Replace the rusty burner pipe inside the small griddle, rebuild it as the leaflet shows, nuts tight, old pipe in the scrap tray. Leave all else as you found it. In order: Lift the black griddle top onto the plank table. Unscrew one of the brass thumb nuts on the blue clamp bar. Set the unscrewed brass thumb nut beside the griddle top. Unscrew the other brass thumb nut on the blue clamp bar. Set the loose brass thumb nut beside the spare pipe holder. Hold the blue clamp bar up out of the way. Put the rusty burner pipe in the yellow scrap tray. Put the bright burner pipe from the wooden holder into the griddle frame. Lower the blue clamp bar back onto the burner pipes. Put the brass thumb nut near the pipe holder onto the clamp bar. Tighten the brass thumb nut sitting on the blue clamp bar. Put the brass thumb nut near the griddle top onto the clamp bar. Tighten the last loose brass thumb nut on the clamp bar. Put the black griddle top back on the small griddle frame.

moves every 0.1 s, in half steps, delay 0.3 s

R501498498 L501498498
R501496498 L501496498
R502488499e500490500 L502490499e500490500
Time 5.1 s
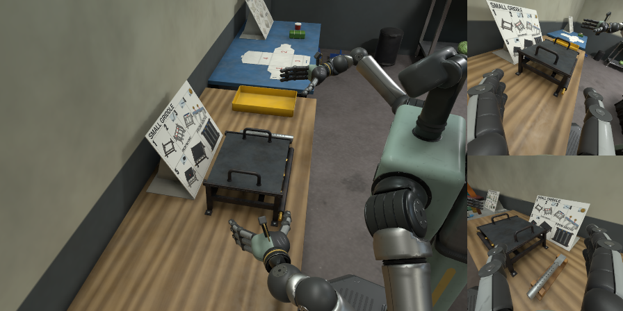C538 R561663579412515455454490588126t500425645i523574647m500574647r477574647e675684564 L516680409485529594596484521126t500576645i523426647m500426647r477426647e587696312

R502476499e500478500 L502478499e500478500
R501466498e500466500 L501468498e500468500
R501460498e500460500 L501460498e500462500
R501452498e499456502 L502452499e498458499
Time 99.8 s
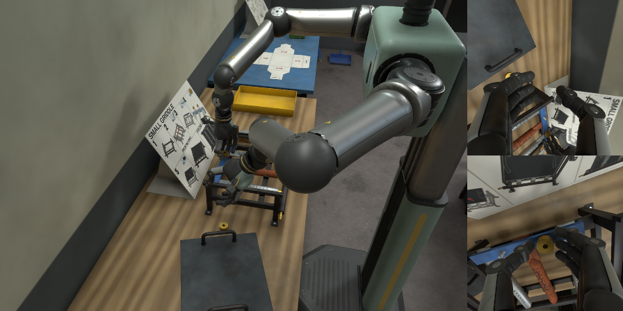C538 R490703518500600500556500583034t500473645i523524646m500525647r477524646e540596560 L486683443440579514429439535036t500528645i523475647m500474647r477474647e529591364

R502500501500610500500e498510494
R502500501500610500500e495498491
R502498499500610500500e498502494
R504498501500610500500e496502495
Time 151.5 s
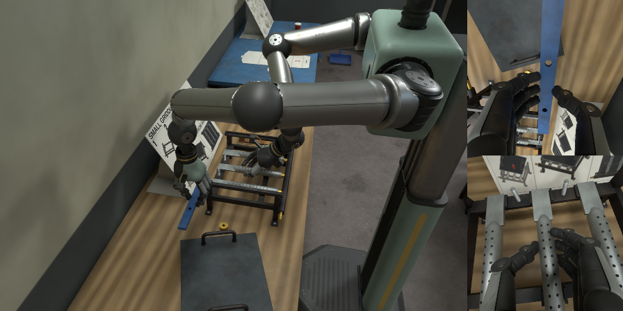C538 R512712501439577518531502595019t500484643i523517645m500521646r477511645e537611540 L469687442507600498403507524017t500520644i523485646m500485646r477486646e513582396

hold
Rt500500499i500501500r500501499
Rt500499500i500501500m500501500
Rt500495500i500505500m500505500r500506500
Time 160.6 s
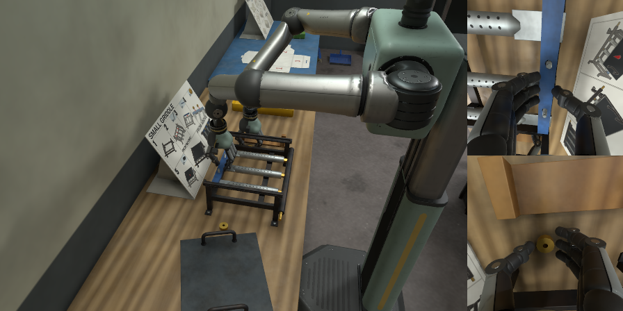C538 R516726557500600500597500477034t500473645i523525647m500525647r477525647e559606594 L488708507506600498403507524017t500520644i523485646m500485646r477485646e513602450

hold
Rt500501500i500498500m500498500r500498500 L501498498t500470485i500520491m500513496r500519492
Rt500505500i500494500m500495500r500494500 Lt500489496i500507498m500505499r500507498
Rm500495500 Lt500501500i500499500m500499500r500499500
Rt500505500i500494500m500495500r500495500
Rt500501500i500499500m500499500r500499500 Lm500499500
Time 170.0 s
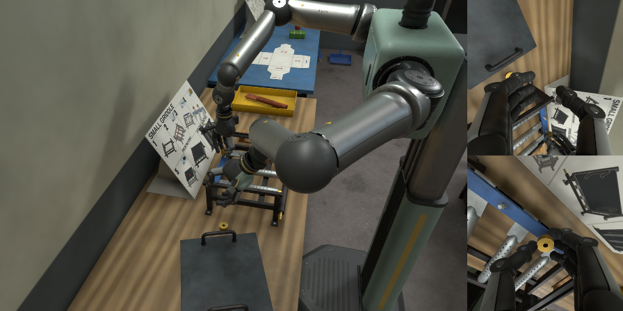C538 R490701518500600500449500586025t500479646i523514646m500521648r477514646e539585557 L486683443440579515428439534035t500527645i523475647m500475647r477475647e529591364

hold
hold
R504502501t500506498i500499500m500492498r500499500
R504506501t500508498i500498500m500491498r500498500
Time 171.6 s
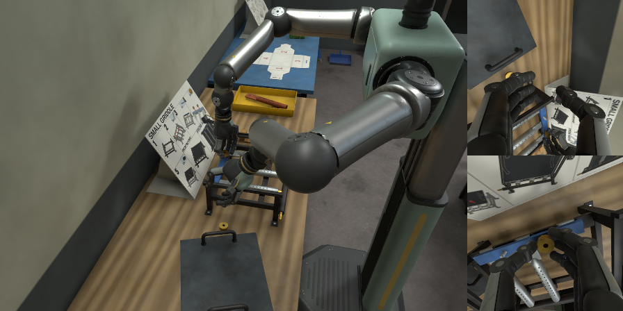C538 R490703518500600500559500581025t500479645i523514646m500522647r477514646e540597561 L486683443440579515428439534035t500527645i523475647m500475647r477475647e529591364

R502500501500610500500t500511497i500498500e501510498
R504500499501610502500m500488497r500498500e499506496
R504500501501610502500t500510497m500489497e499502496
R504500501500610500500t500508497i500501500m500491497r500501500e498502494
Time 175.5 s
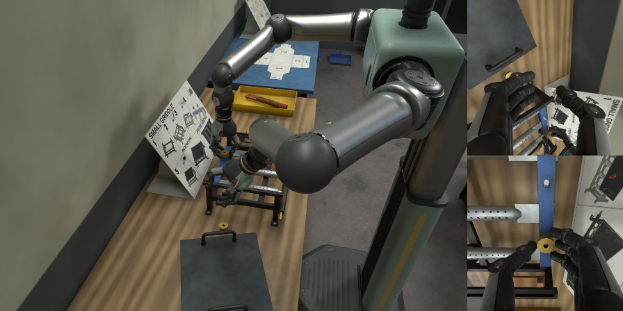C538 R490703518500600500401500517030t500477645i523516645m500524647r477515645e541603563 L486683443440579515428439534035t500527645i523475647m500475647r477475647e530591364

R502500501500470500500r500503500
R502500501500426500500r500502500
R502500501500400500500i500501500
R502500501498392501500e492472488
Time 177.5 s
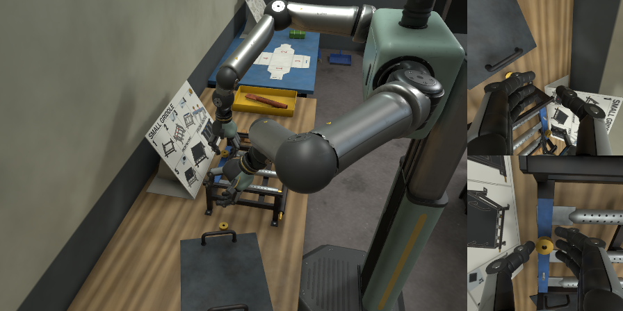C538 R490703518500600500600500507034t500474645i523524647m500525647r477524646e539589558 L486683443440579515428439534035t500527645i523475647m500475647r477475647e529591364

R503498503500390500500e499498496
R505500503500390500500e499500496
R502500501498390499500e499506498
R502498501498390499500e500508500
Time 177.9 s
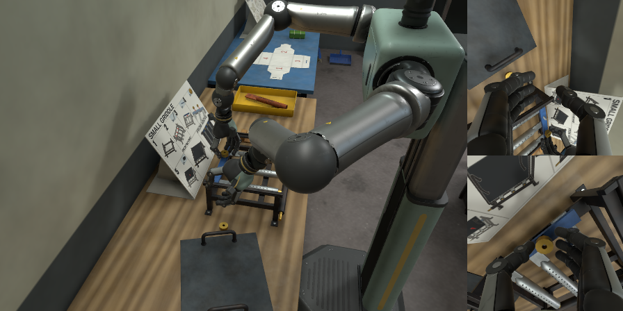C538 R490703518500600500570500571034t500474645i523524647m500525647r477524646e539590558 L486683443440579515428439534035t500527645i523475647m500475647r477475647e530591364

R502498501500388500500
R502498501500390500500e497482482
R502498501500418500500
R502498501500464500500
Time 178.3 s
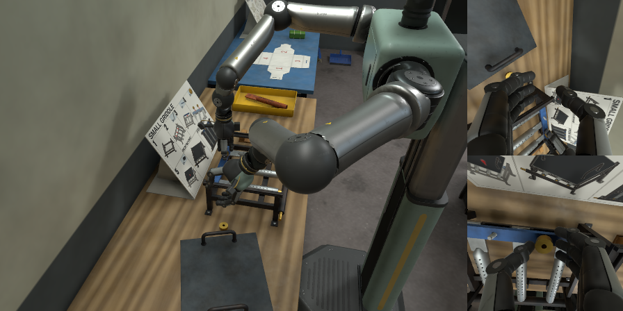C538 R490703518500600500495500600034t500474645i523524647m500525647r477524646e539590558 L486683443440579515428439534035t500527645i523475647m500475647r477475647e530591364

R502498501
hold
R503500503500500500500
R502498501
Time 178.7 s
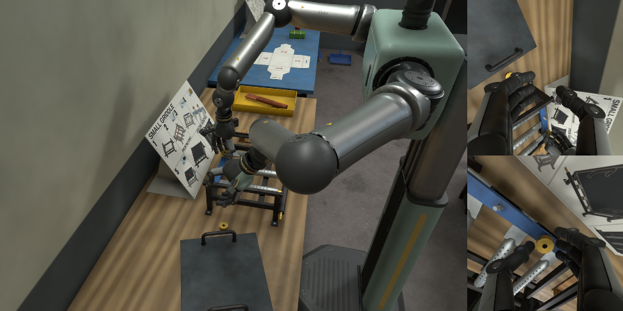C538 R490703518500600500449500586034t500474645i523524647m500525647r477524646e539586556 L486683443440579515428439534035t500527645i523475647m500475647r477475647e530591364

Rt500503500i500498500m500498500r500499500
Rt500506500i500495500m500495500r500496500
hold
Rt500501499i500495500m500495500r500496500
Rt500502499i500499500m500499500r500499500
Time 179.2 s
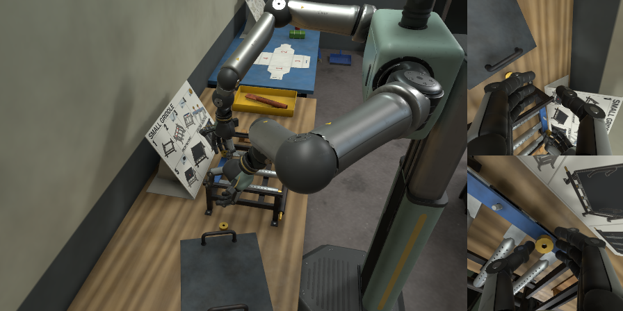C538 R490704518500600500449500586033t500474645i523524647m500525647r477524646e539586555 L486683443440579515428439534035t500527645i523475647m500475647r477475647e530591364

Rt500518493i500493497m500492497r500493498
Rt500532485i500486494m500485494r500486495
Rt500539477i500481492m500479492r500481493
R500498506500510500500t500535480i500487495m500477491r500487495
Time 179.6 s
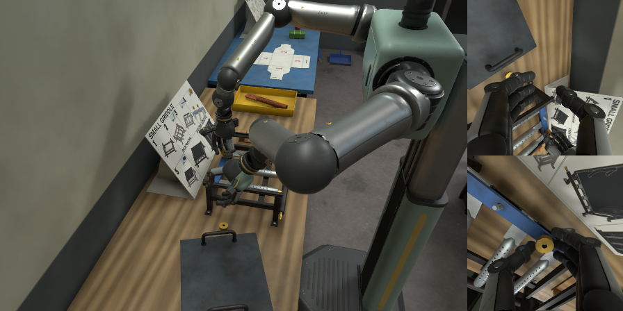C538 R490704518500600500449500586026t500477645i523519646m500521647r477520646e539586555 L486683443440579515428439534035t500527645i523475647m500475647r477475647e530591364

R498496509501552502500t500530483i500495499m500473490r500494498
R497496511501592502500t500523488i500505503m500478493r500502501
R497498511501610502500t500518492i500509505m500481495r500506503
R500498513500612500500t500513495i500510505m500484496r500508504
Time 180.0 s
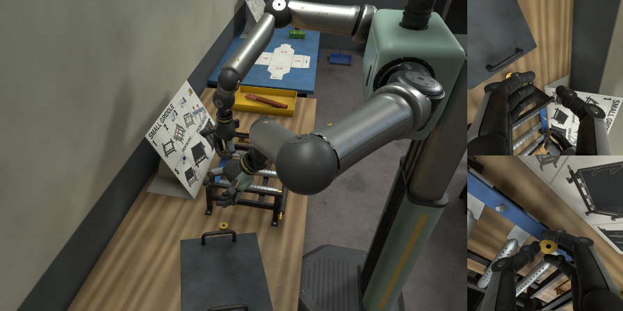C538 R491704517500600500455500589022t500485643i523502640m500525647r477502640e538587555 L486683443440579515428439534035t500527645i523475647m500475647r477475647e530591364

R501498512500612500500t500510497i500507503m500486497r500508504
R503498512501612502500t500508497m500488497r500506502
R505498509502612501500t500506498i500502500m500490498r500505501
R505500509502614499500t500505498i500502500m500491498r500505501
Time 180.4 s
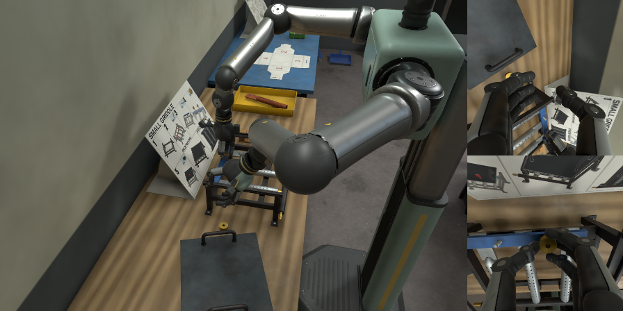C538 R490704517500600499543500590023t500482644i523511645m500524647r477510644e539595560 L485684443440579515428439534035t500527645i523475647m500475647r477475647e529591364

R506500507500614500500i500502500
R506500505500610500500t500509497i500501500m500491497r500501500e503524503
R506500505500612500500t500514495i500498499m500489496r500498499e499508496
R506500505502614499500t500517494i500496499m500488496r500496499e500500494
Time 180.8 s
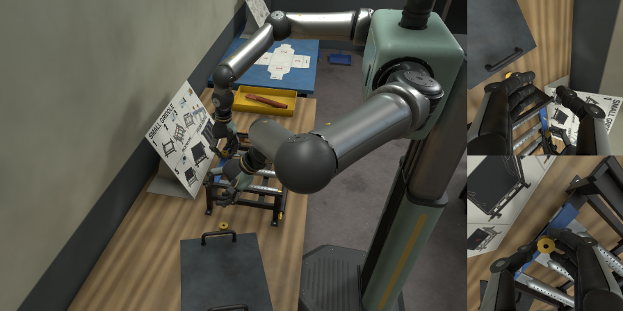C538 R490704518500600500596500529024t500479645i523514645m500522647r477515645e541601563 L485683443440579515428439534035t500527645i523475647m500475647r477475647e529591364

R507500504502612499500t500518493i500496499m500487496r500495499
R507500502500612500500t500518493i500496499m500486496e499504496
R509500502500610500500t500516494i500499500m500487496r500499500e499500496
R509498502500610500500t500513495i500501500m500489496r500501500e496506495
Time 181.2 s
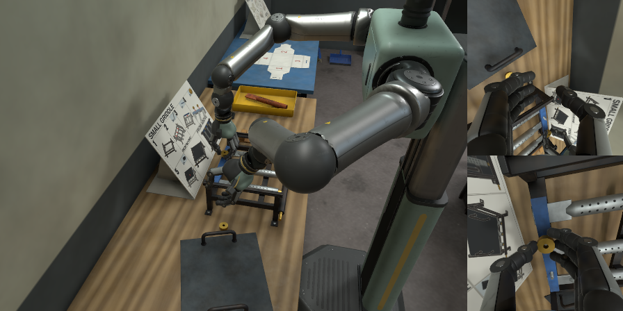C538 R490704518500600500586500448023t500480645i523511644m500522647r477512644e541603563 L485684443440579515428439534035t500527645i523475647m500475647r477475647e529591364

R508500500500612500500t500510497i500503501m500490497r500503501e498502494
R508500498500612500500t500508498i500504501m500491497r500504501e498504494
R508498498500610500500t500507498m500490497e498502494
R508500498500610500500e498504494
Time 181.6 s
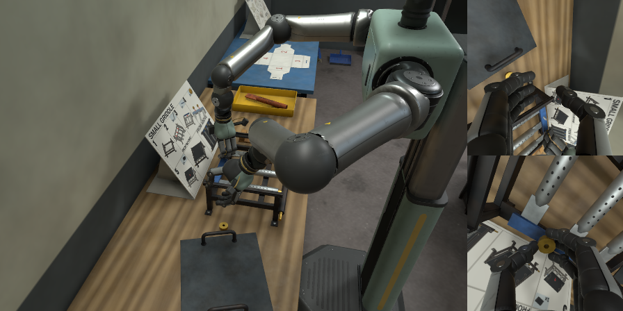C538 R490704519500600500519500402024t500481645i523511644m500523647r477512644e541603563 L485683443440579515428439534035t500527645i523475647m500475647r477475647e530591364

R505500496500610500500t500508497m500489497e498506492
R505498496500612500500t500510497i500499500e501500496
R505498496501612502500t500511496r500499500e499504496
R505500496501612502500m500488497e501500498
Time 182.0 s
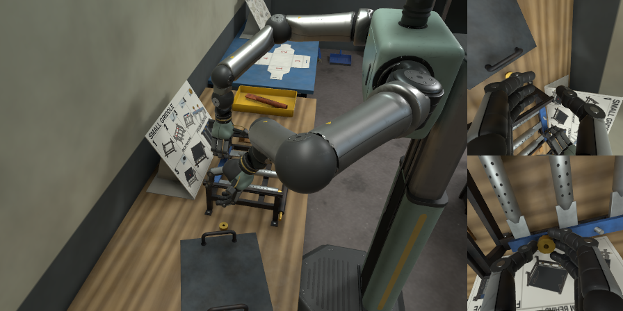C538 R490704519500600501441501419024t500480645i523513645m500522647r477515645e541603563 L486684443440579515428439534035t500527645i523475647m500475647r477475647e530591364

R503500497499610502500i500499500
R503498497498600501500
R501498498498562501500
Rt500508497m500488496
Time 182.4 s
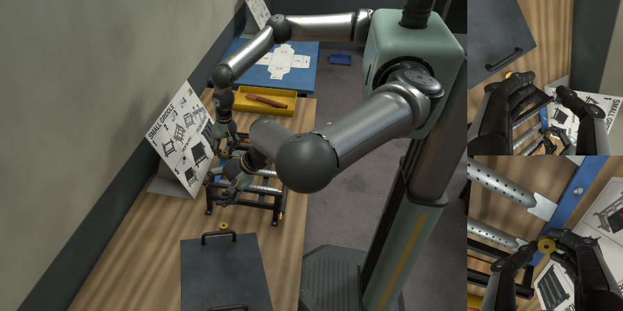C538 R491704519500600501401500489024t500481645i523512645m500522647r477514645e541604563 L486683443440579515428439534035t500527645i523475647m500475647r477475647e530591364

Rt500508498i500501500m500489497r500501500
Rt500507498
Rt500505498m500492498
Rt500502499i500499500m500498499r500499500
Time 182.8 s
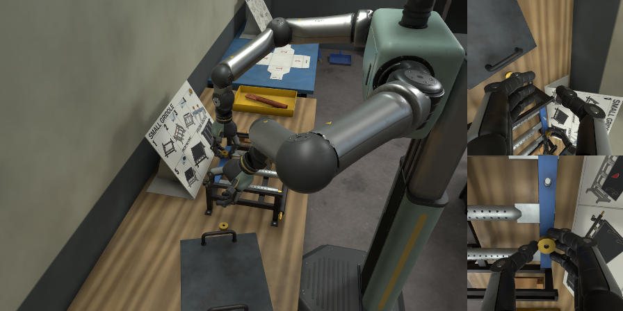C538 R491704518500600500401500516024t500480645i523512645m500522647r477514645e542606564 L486683443440579515428439534035t500527645i523475647m500475647r477475647e530591364

Rt500500499i500499500m500501500r500499500
Ri500501500r500501500
Rt500499500m500501500
Ri500502500m500501500r500502500
Rt500497500i500504500m500504500r500504500
Rt500495500i500509501m500504500r500507501
Rt500495500i500509501m500502500r500507501
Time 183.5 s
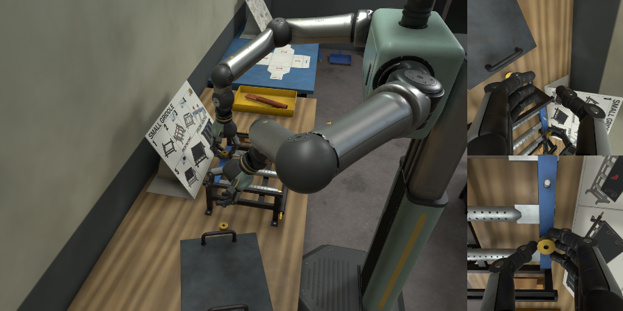C538 R490704518500600500401500516028t500478645i523513645m500524647r477515645e541606564 L486683443440579515428439534035t500527645i523475647m500475647r477475647e530591364

Rt500497500i500507501m500499500r500506501
R504498501500490500500t500499500e496492493
R502500501500450500500m500498500e495482491
R501498502500410500500
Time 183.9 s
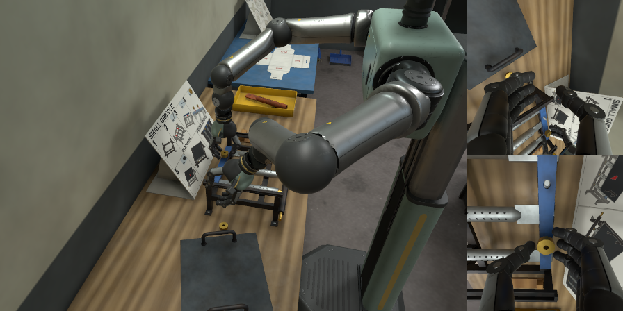C538 R490704518500600500401500516035t500474645i523521646m500527647r477521646e541606564 L486683443440579515428439534035t500527645i523475647m500475647r477475647e530591364

R503498503500394500500
R503498503500390500500
R502498501500392500500e491470484
R502498501499390498500
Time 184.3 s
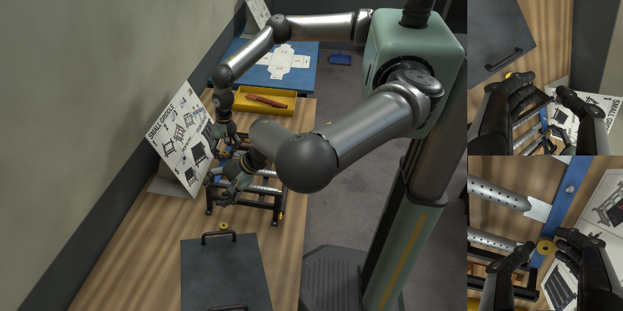C538 R490704518500600500408500461034t500474645i523523646m500525647r477524646e541602563 L486683443440579515428439534035t500527645i523475647m500475647r477475647e530591364

R502498501499390498500i500501501
R501498502498390499500e495472483
R501498502498390501500
R503498503500390500500
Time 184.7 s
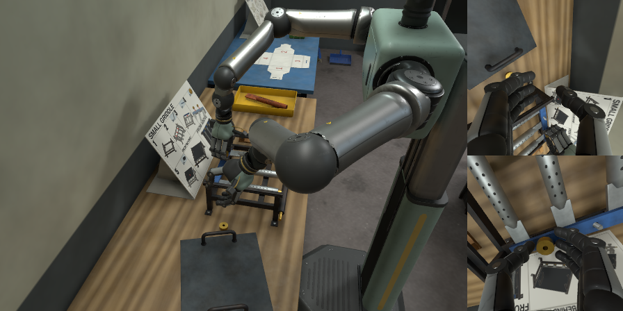C538 R490704518500600500467501406034t500474645i523524646m500525647r477524646e539595560 L486683443440579515428439534035t500527645i523475647m500475647r477475647e530591364

R505498503500392500500e497484484
R502498501500390500500e498498494
R502498501499390498500e498508501
R502498501499392498500e498504501
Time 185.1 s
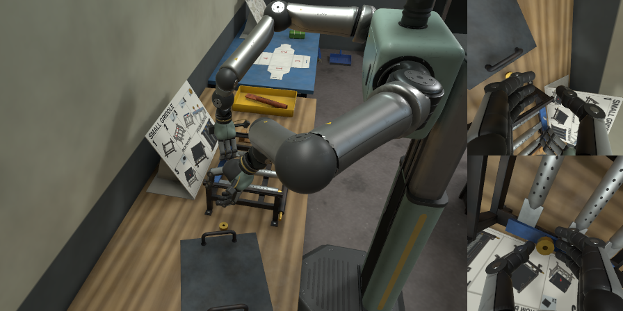C538 R490704518500600500547500412034t500474645i523525647m500525647r477524646e539589557 L486683443440579515428439534035t500527645i523475647m500475647r477475647e530591364

R502498501498390501500e499500498
R502498501500390500500e499502496
R502498501500388500500e499504496
R504500501499390498500e499506496
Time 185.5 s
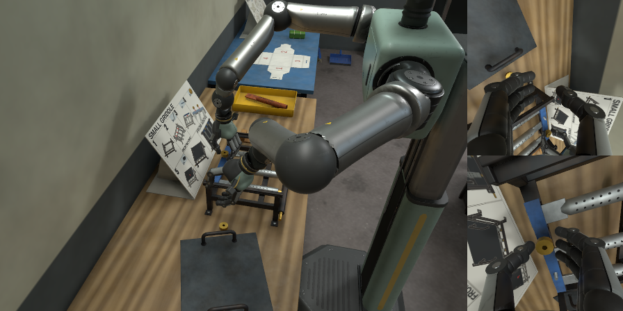C538 R490704518500600500594500465034t500474645i523525647m500525647r477524646e539590557 L486684443440579515428439534035t500527645i523475647m500475647r477475647e529591364

R501496502498392501500e499498498
R502500501498390501500e499502498
R502498501500388500500e499504496
R504500501500388500500e499504496
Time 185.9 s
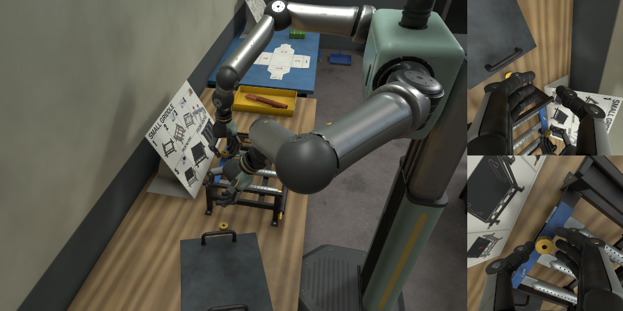C538 R490704518500600500583500555034t500474645i523525647m500525647r477524646e539589557 L486683443440579515428439534035t500527645i523475647m500475647r477475647e530591364

R502496501500390500500e499500496
R502496501499390498500e498504494
R502500501499390498500
R502500501500400500500
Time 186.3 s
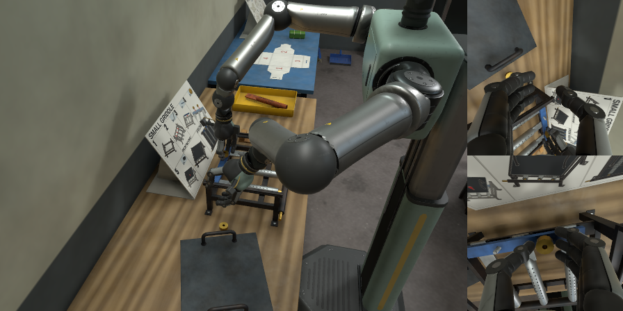C538 R490704518500600500525500597034t500474645i523525647m500525647r477524646e539589557 L486683443440579515428439534035t500527645i523475647m500475647r477475647e530591364

R502496501500440500500
R504498501500480500500
hold
hold
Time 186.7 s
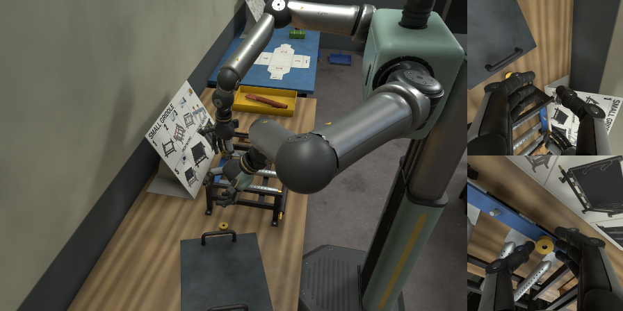C538 R490704518500600500452500588034t500474645i523525647m500525647r477524646e538587555 L486683443440579515428439534035t500527645i523475647m500475647r477475647e530591364

Rt500503500i500497500m500497500r500499501 Li500501500m500501500r500501500
Rt500505500i500494500m500494500r500496501 Lt500499500
Rt500505500i500494500m500494500
Rt500505500i500495500m500495500r500494500
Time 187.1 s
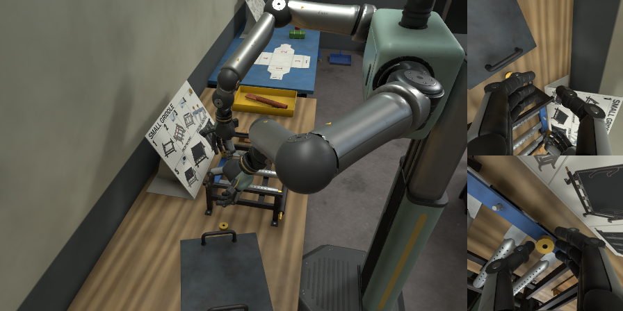C538 R490704518500600500449500586034t500474645i523524647m500525647r477524646e538586555 L486683443440579515428439534035t500527645i523475647m500475647r477475647e530591364

Rt500510497i500495498m500494498r500495498
Rt500525488i500488495m500486494r500488495 Li500499500
R501498502498510501500t500533481i500484492m500480491r500484493
R501498504500550500500t500527486i500490496m500481493r500490496 L504500505498498492500
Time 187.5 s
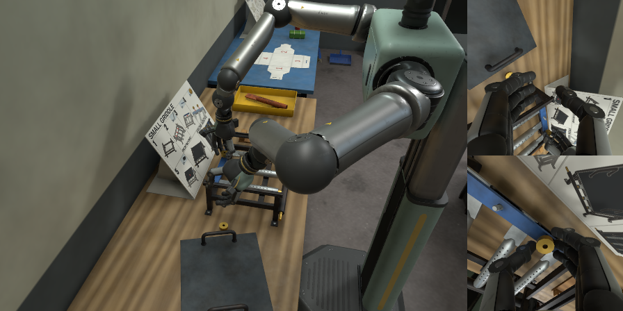C538 R490704518500600500449500586026t500478645i523517647m500521648r477518647e538586555 L486683443440579515428439534033t500526645i523476647m500476647r477476647e530591364

R498496507501592502500t500524489i500495499m500477493r500495499 L505504509497496482500
R498496509501608502500t500520491i500499501m500476492r500500501 L504508513496494472500
R501498510500612500500t500517493i500501501m500476492r500502501 L506510515494492466500
R503498510500614500500t500515494i500503501m500482494r500503501 L508508514492490465500
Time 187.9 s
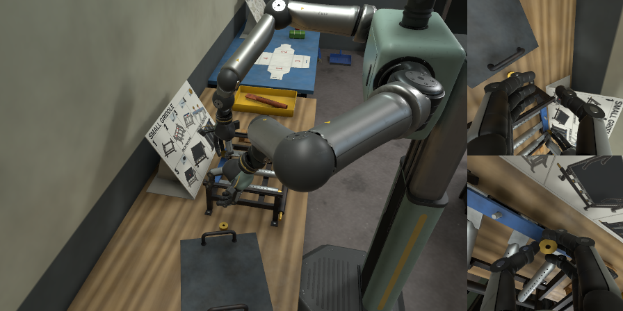C538 R491704517500600500472500596023t500484643i523504641m500525647r477505641e538588556 L486684443443581514426442534033t500526645i523475647m500476647r477476647e529590365

R505498509502614501500t500512496i500505502m500484496r500504502 L508508512492490465500
R506498507502612501500t500510496i500505502m500486496r500505502 L505508511494490464500
R506498507500612500500t500509497i500505502r500505502 L507508508494492464500e477492542
R506500507500612500500t500507497m500488496 L504508507494492464500e476494547
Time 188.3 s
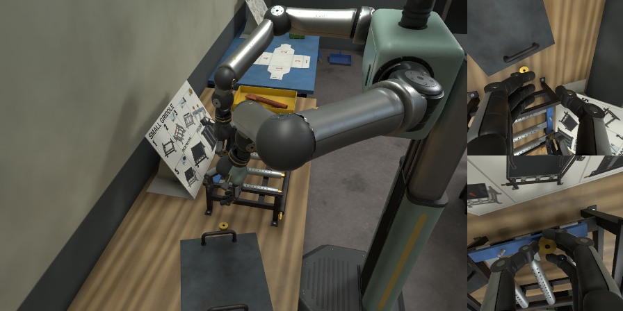C538 R490704517500600500560500580023t500482644i523506642m500523647r477508643e539596560 L487687446468594506411467530033t500526645i523475647m500476647r477476647e521586376

R507500504500612500500t500507498i500503501m500487496r500503501 L505516509494492466500
R507498502500612500500t500508497e499518498 L507542510497494476500
R507500502500612500500t500512496i500499500m500487496r500499500e499500496 L510568512499496488500
R507500502502612499500t500514495m500487496e498502492 L508584506498498494500
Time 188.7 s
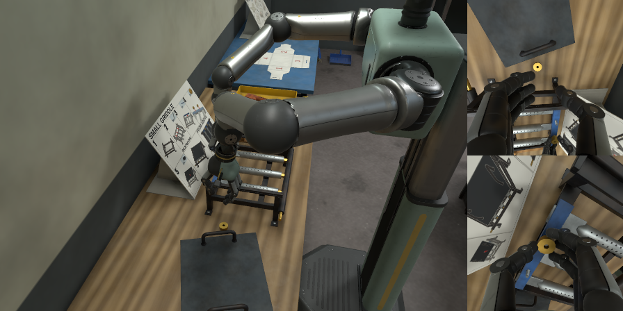C538 R490704518500600500598501519024t500480644i523511644m500522647r477512644e540601562 L488689448491600502404491526033t500526645i523475647m500476647r477476647e517585383

R507498502502612499500t500516494i500497499m500486496r500497499e500502494 L505588503
R506500500500610500500e498504494 L502572501
R508500500500612500500t500514495i500499500e498504494 L502550501
R508498498500612500500t500512496i500501500r500501500e498502492 L502522499
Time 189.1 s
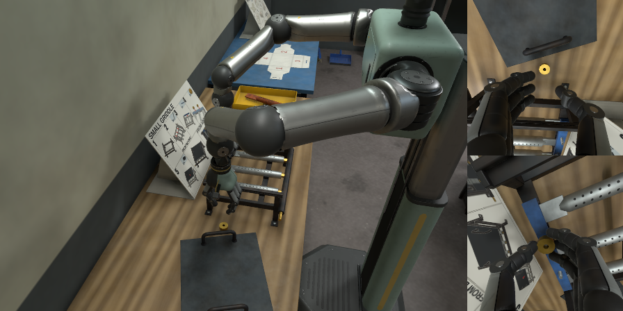C538 R490704518500600501573501432024t500480645i523510644m500522647r477511644e541603563 L489708449501600500403501523033t500526645i523475647m500476647r477476647e513596392

R508500498500612500500t500511497m500486496e501504496
R506498498500612500500t500510497i500502501m500487496r500502501e498504494 L504498499
R505500496500612500500t500509497e501506496
R505500496500612500500e501504496
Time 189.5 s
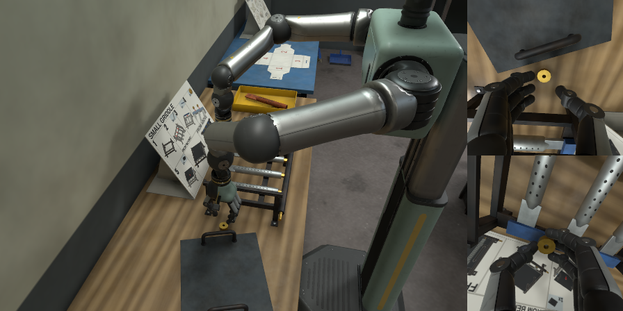C538 R490704519500600501509501400024t500480645i523510644m500522647r477511644e541603563 L489714449500600500403500523033t500526645i523475647m500476647r477476647e513600393

R505498496501610502500t500508497i500501500m500490497r500501500e498500494
R505500496501612502500i500501500r500502500e501504498
R503500497499612502500t500507498i500502501e499502498
R503498497498610501500t500508498m500489497
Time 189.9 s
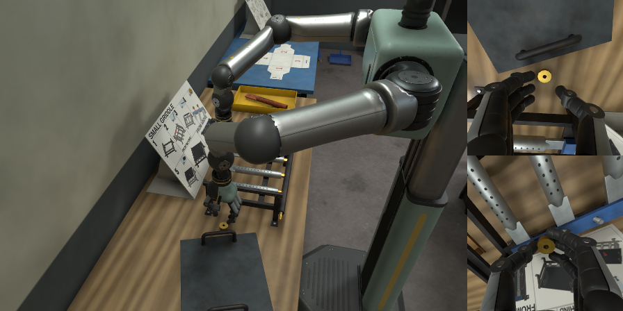C538 R490704519500600501426501433024t500480645i523511645m500522647r477512645e541603563 L489714449500600500403500523033t500526645i523475647m500476647r477476647e513599393

R504498499500600500500t500510497i500499500m500487496r500499500e501520498
R504500499500562500500t500511496i500498499r500498500
hold
Rt500509497m500488497
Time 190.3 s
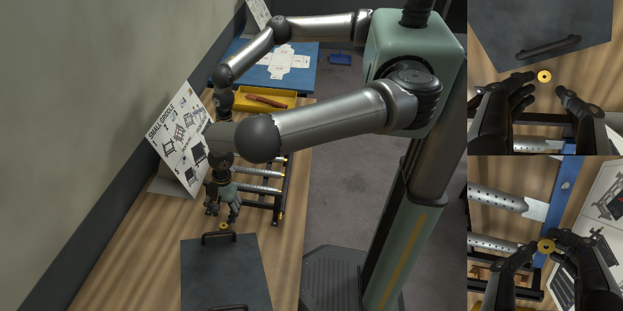C538 R491704518500600500400500507024t500480645i523513646m500522647r477514645e541605563 L490715449500600500403500523033t500526645i523475647m500476647r477476647e513600393

Rt500507498i500501500m500489497r500501500 L502498501
Rt500506498
Rm500489497
Rt500505498 L501498502
Rt500506498m500487496
Rt500508498
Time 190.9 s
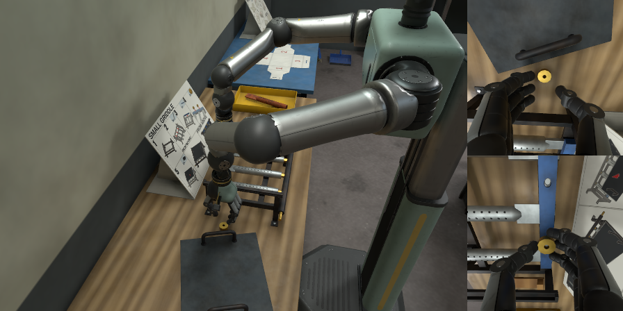C538 R491704518500600500401500516024t500481645i523512645m500523647r477513645e541606564 L489714449500600500403500523033t500526645i523475647m500476647r477476647e513600393

Rt500509497i500499500r500499500
Rm500486496
Rm500487496
Rt500504499m500494499
Rt500499500i500501500m500500501r500501500
Rm500501500
Rt500499500i500502500r500502500
Rt500499500i500502500m500500499r500502500
Rt500498500i500503500m500501499r500503500
R502498501t500494500i500507501m500505500r500507501
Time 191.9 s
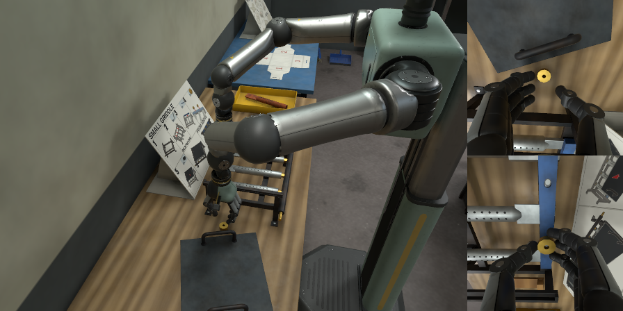C538 R491704518500600500401500516028t500479645i523513645m500524648r477514645e541606564 L489714449500600500403500523033t500526645i523475647m500476647r477476647e513600393

Rt500495500i500509501m500504499r500508501
Rt500497500i500508501m500501499r500507501
Rm500498500
R502498501500472500500i500503501m500497500r500503501 L502510499
R502498501500426500500 L503528495
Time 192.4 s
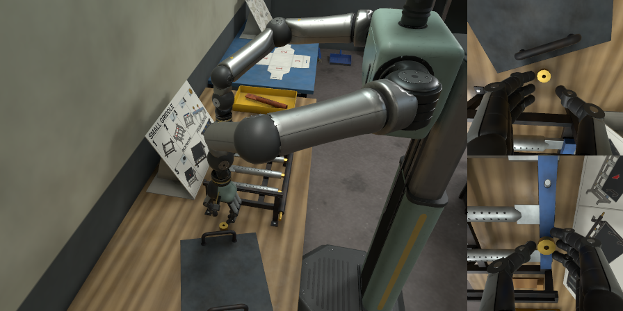C538 R491704518500600500401500516035t500475645i523518645m500527647r477519646e541606563 L489714449500600500403500523033t500526645i523475647m500476647r477476647e513600393

R501498502500398500500e495472489 L504538493
R501498502500392500500i500501500 L502538493
R502498501500392500500 L503532497
R504498501499390498500e493472483 L504528499
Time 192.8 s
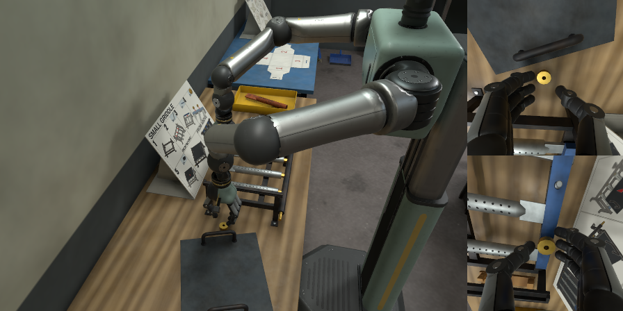C538 R491704518500600500400500491033t500474645i523524647m500525647r477524647e541604563 L489717449500600500403500523033t500526645i523475647m500476647r477476647e513601394

R502498501499390498500 L502518501
R501496504499390498500 L502506501
R501496504500392500500e494466481
R502498501498390501500
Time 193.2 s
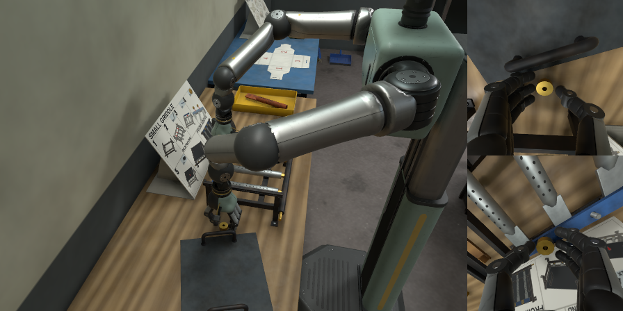C538 R490704518500600500439500421033t500474645i523524647m500525647r477524647e540598561 L490725448500600500403500523033t500526645i523475647m500476647r477476647e513606395

R502498501498390499500e497488490
R502498501499388498500e498500492
R502500501500390500500e498498492
R502500501500390500500e498502494
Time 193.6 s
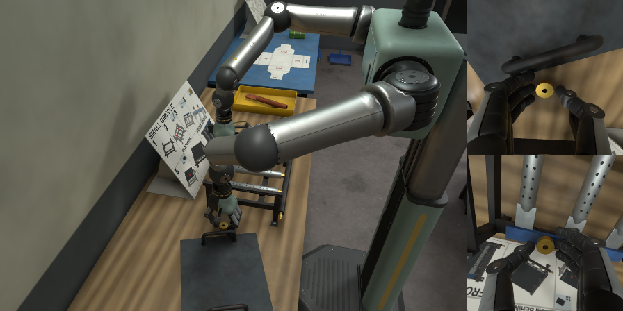C538 R490704518500600500528500404033t500474645i523525647m500525647r477524647e539590558 L490726448500600500403500523033t500526645i523475647m500476647r477476647e513607395

R502498501500390500500e499502496
R502498501500390500500e499506498
R502496499498390499500e499502496
R502498501499392498500e498502499
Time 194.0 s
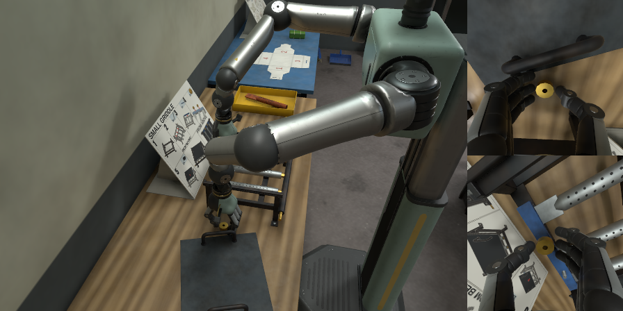C538 R490704518500600500585500448033t500474645i523525647m500525647r477524647e539589557 L490726448500600500403500523033t500526645i523475647m500476647r477476647e513607395

R502498501500390500500e499504496
R502498501500390500500e499508498
R502498501498390501500e500502500
R502498501498390499500e499500496
